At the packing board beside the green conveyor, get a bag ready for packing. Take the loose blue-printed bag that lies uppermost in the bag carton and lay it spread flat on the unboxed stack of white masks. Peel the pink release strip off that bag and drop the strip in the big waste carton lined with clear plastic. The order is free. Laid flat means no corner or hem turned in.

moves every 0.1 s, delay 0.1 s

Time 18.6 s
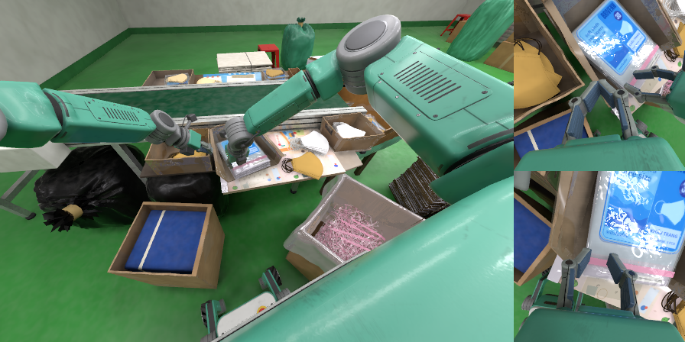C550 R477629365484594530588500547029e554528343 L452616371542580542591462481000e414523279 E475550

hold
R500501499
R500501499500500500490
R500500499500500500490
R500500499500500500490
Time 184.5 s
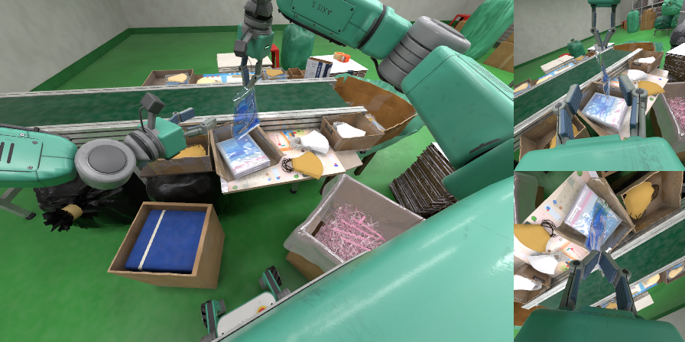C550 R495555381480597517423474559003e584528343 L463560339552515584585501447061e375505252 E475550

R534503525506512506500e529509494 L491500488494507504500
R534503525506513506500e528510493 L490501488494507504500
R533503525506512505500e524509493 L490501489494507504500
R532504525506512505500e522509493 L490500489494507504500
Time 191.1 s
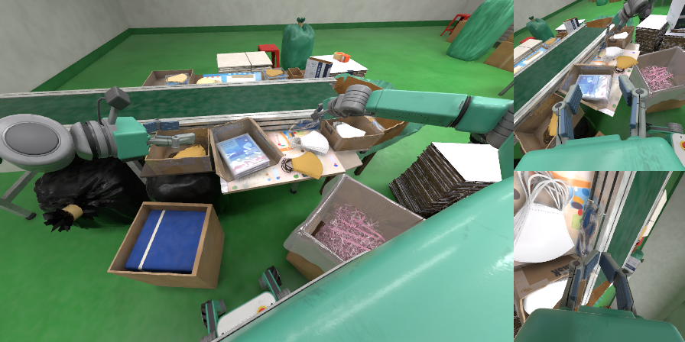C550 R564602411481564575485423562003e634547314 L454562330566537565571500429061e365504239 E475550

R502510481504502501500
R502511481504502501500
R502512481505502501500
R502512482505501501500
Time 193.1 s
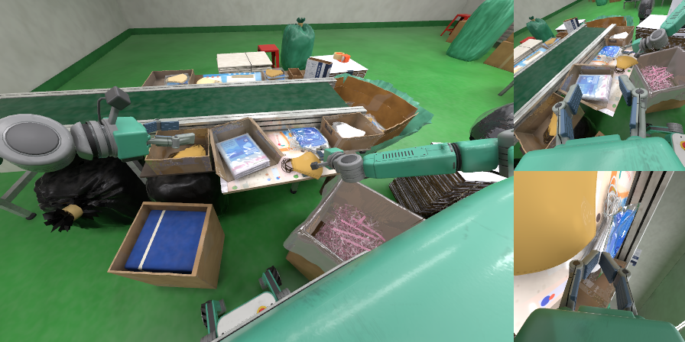C550 R568632386484547587492412546003e637556307 L454562330566538565571500429061e365504240 E475550

hold
hold
R499498499500500500515
hold
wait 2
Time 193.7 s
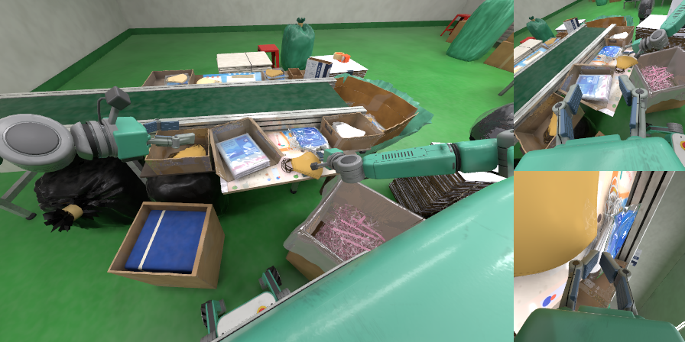C550 R568632386484547587492412546018e637556307 L454562330566538565571500429061e365504240 E475550

hold
R500498499
R501498497
R501497492
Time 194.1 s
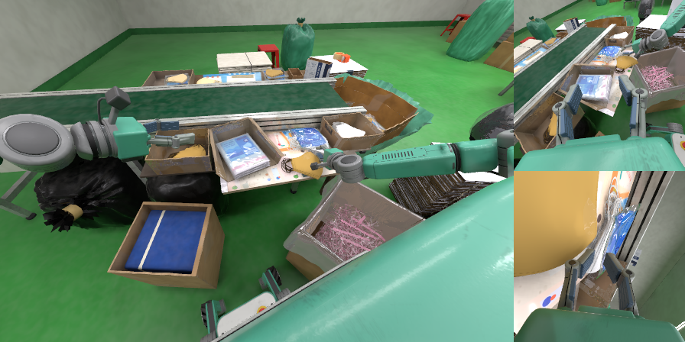C550 R568632386484547587492412546018e637556307 L454562330566538565571500429061e365504240 E475550

R502497487
R503497484
R503493482499500500500
R503487481496500499500
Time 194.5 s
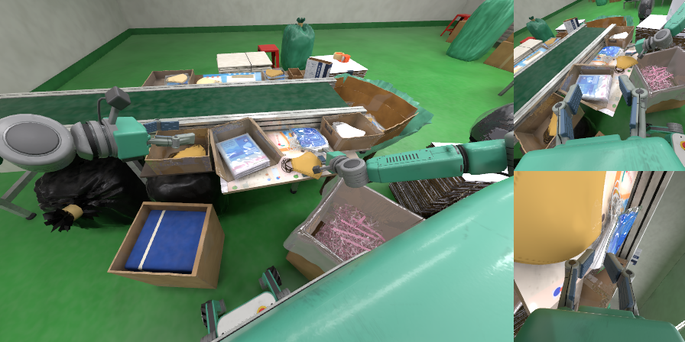C550 R569631380484548587492412547018e639554305 L454562330566538565571500429061e365504240 E475550

R503480482493500499500
R502473483489501499500
R500467486487503501507
R497464488487505504500
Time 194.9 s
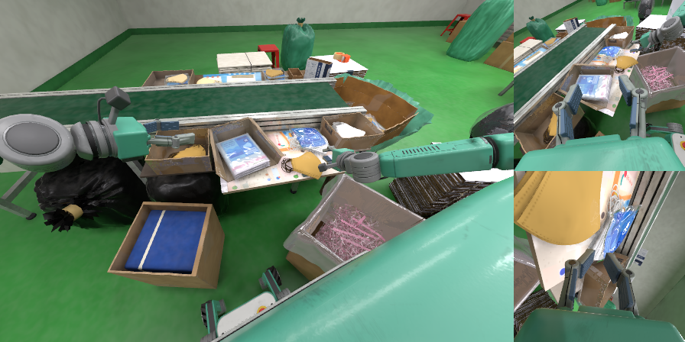C550 R570621373486560579492420559018e644544301 L454562330566537565571500429061e365504240 E475550

R494465490487508506514
R493467491488509508500
R493469492489510509520
R494472493490510508500
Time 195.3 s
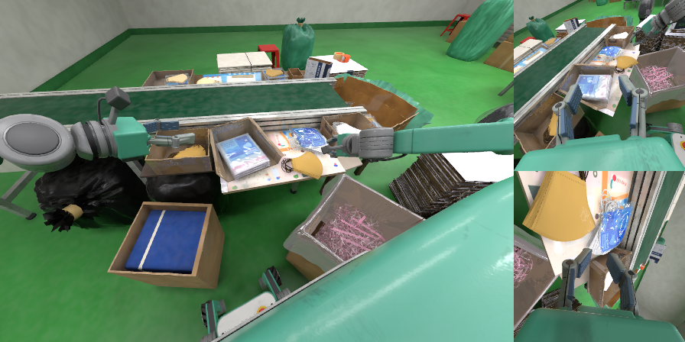C550 R568607369488572569509432573038e646539298 L454562330566537565571500429061e365504240 E475550

R495477494492508507500
R496484496495505505500
R498491497
R499496498499501501500
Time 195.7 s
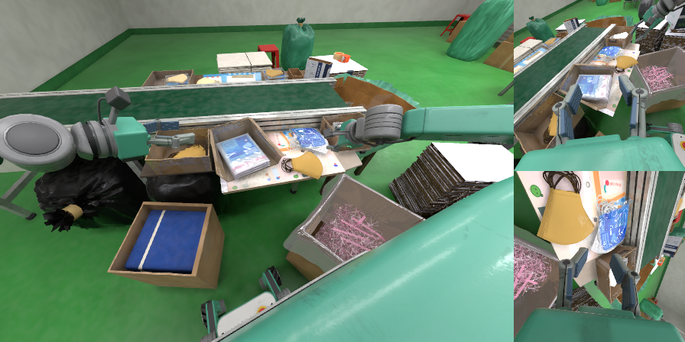C550 R566600368488576563520439577038e646537298 L454562330566537565571500429061e365504240 E475550

R500498499500501500503
R500498499500500500500
hold
hold
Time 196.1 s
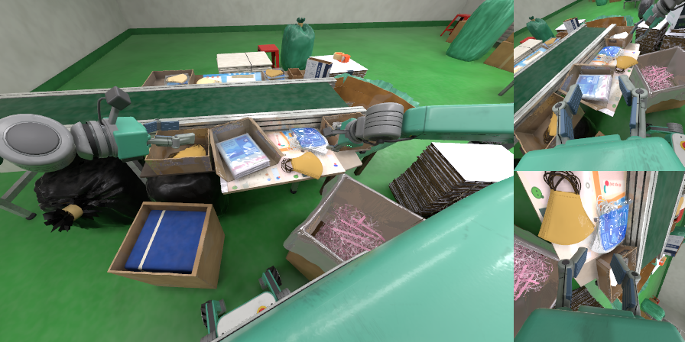C550 R566600368488577563521440577041e646537297 L454562330566538565571500429061e365504240 E475550

hold
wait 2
R499499501500502501500
R498499503500505502500
R497500507499509503500
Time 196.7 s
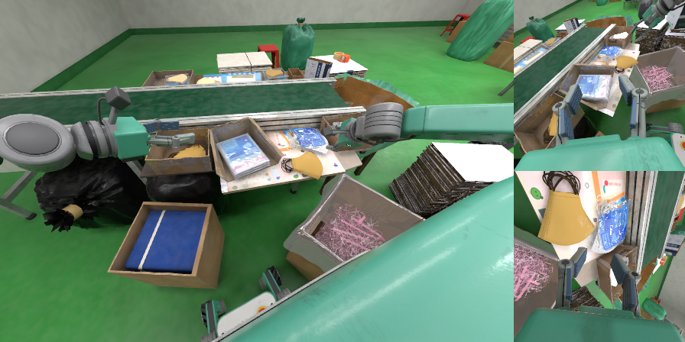C550 R566600369489577563524440577041e646538299 L454562330566538565571500429061e365504240 E475550

R497500509498513505500
R496501511498515507500
R495501512499516507500
R495501512498517507500
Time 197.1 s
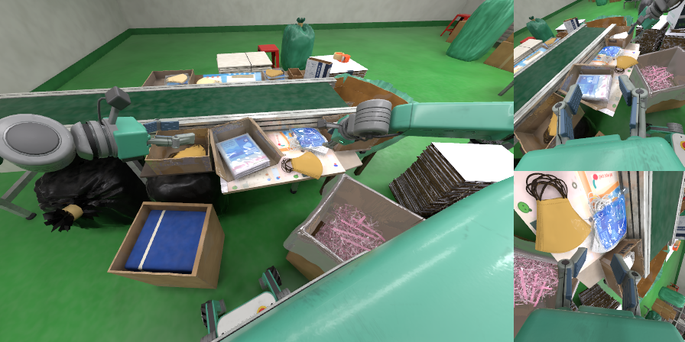C550 R564601374495578563545446571041e642542304 L454562330566538565571500429061e365504240 E475550

R495501512498517507500e488515515
R496501512498517507500
R496502512498517507500
R495500513499517507500
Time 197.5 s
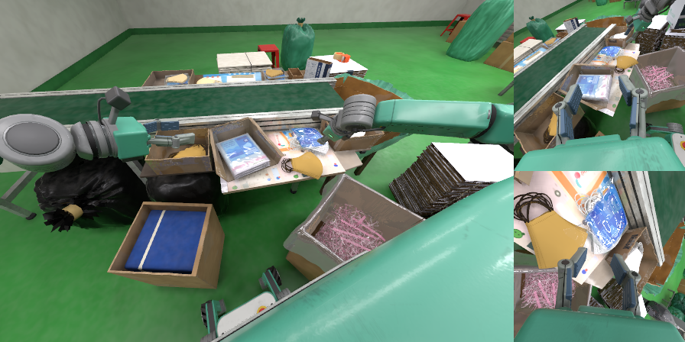C550 R563603380503580560567454558041e637547311 L454562330566538565571500429061e365504240 E475550

R495501512498516507500
R496501512498516507500
R496501512498517507500
R495501512498517507500
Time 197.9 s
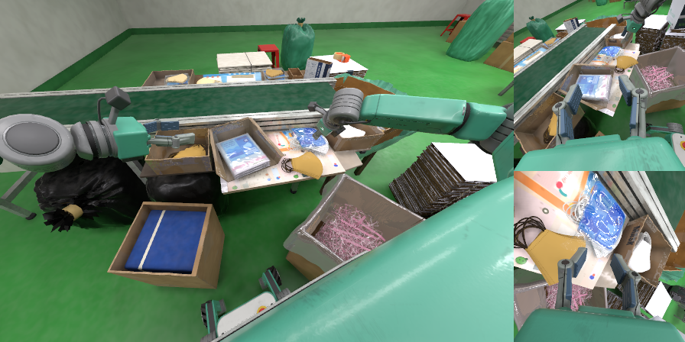C550 R561604385509583556584464540041e631551316 L454562330566538565571500429061e365504240 E475550

R495501512499517507500
R495501512499517507500
R496501512498516507500e484512511
R495501512498516507500
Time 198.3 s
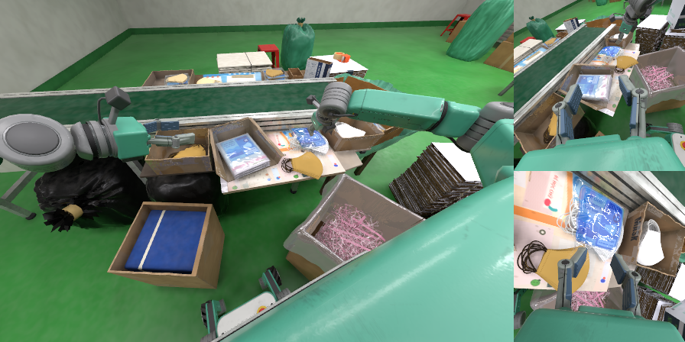C550 R559605391513585550595475518041e625555321 L454562330566538565571500429061e365504240 E475550

R496503512498516507500
R495502514499517507500
R495503514499517507500
R495505515498516507500
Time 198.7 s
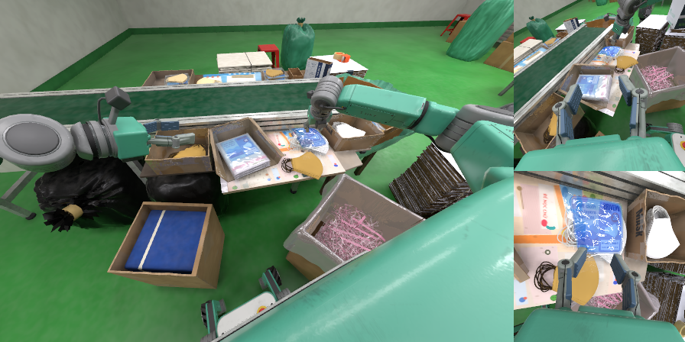C550 R557608397516588544599485494041e618558325 L454562330566538565571500429061e365504240 E475550

R495507517498516506500
R495510520499516506500
R495514523500516505500
R496517523500512503500
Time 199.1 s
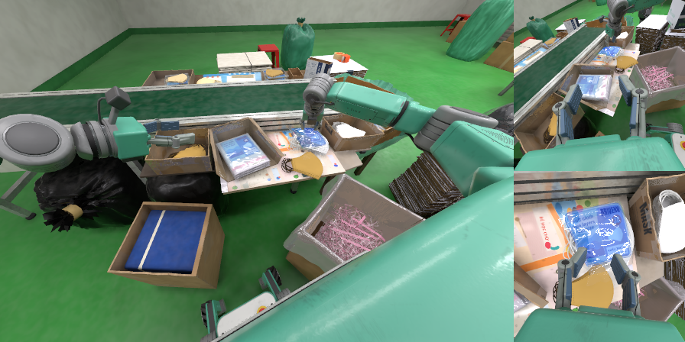C550 R555613406517591538595494471041e609562330 L454562330566538565571500429061e365504240 E475550

R496518521500508501500e473514509
R497519520500506500500
R497519517501505499500
R498517511500503497500
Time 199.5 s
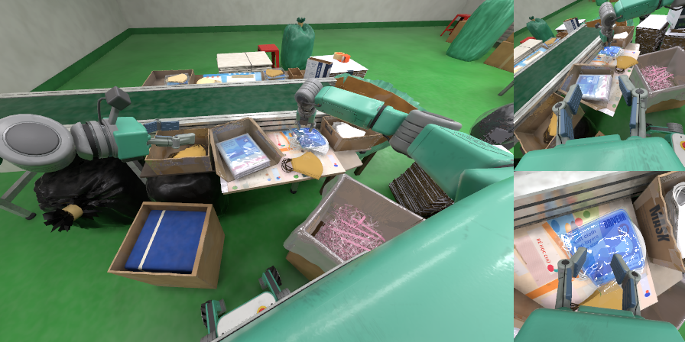C550 R554622415521591535592494461041e599566333 L455562330566538565571500429061e365504239 E475550

R499516505500501497500
R500514501499500496500
R500514499499500496500
R499511499499500497500
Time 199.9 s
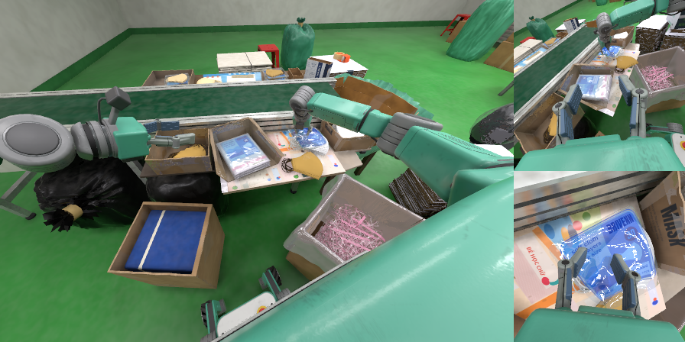C550 R554629417526591533591489460041e593568334 L455562330566538565571500429061e365504239 E475550

R499509499499500497500
R500504499
hold
hold
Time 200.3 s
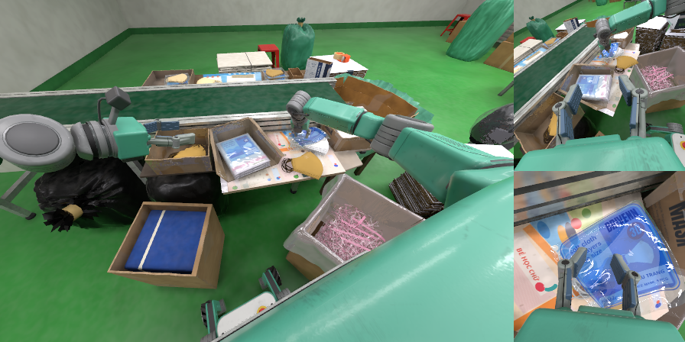C550 R554633417529590532590486460041e591569334 L455562330566538565571500429061e366504239 E475550

hold
hold
hold
hold
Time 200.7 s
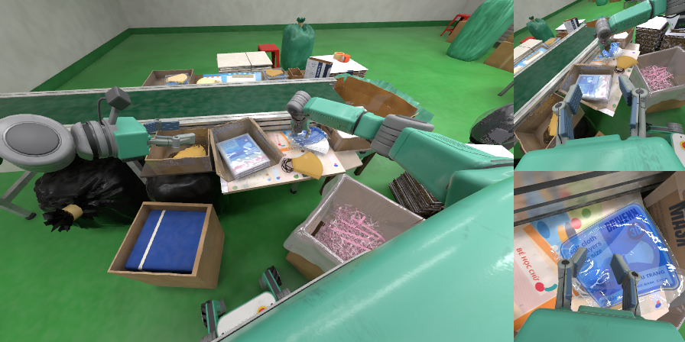C550 R554633417528590532590486460041e591569334 L455562330566538565571500429061e366504240 E475550

R500499498499500498500
R500501498498499494500
R499503498497499492500
R500503498496500491500
R500503498496500491500
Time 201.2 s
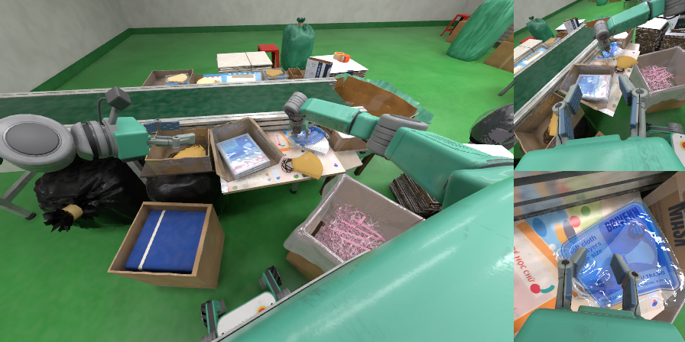C550 R554634417536589529589477461041e585570336 L455562330566538565571500429061e366504240 E475550

R500503498497500493500
R500504498498500496500
R500505498499500498500
R501507498500500498497
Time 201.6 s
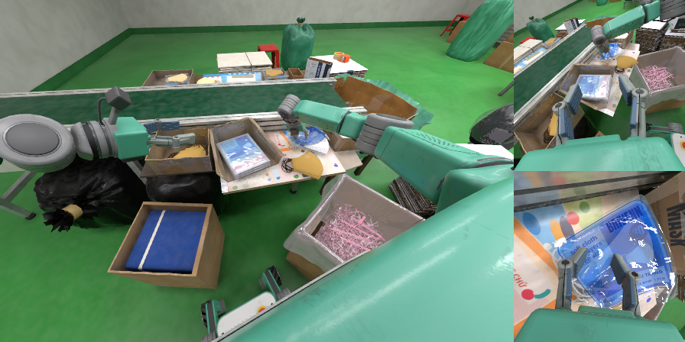C550 R554636417543586525587468462040e580570337 L455562330566537565571500429061e366504240 E475550

R500498499500500500509
R501496499
R502498499500500500500
hold
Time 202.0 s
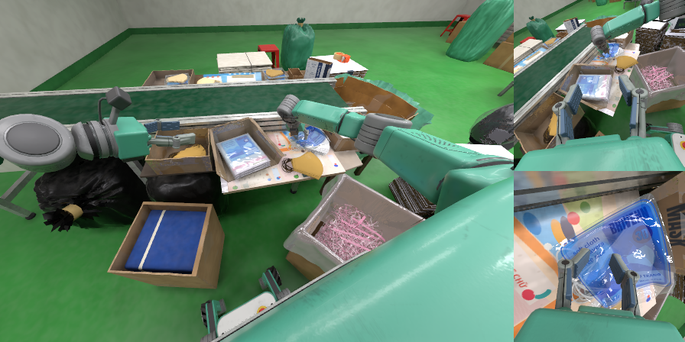C550 R554636417543586525587467462037e581570337 L455562330566538565571500429061e366504240 E475550

hold
hold
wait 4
R501499498501500501500
R501499498501500503500
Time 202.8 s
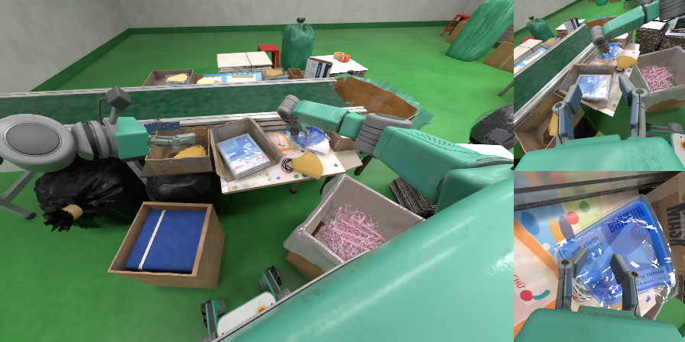C550 R554636417544586526587467462039e581570337 L455562330566537565571500429061e366504240 E475550

R501499498502500504500
R501500498502500505500
R501500498502500505500
R501500499502500505500
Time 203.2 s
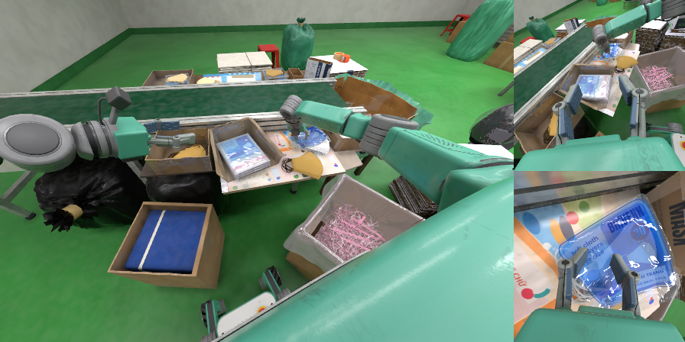C550 R554636417538588528589474462039e586570336 L455562330566537565571500429061e366504240 E475550

R501500499502500504500
R501500499502500503500
R500500499501500502500
hold
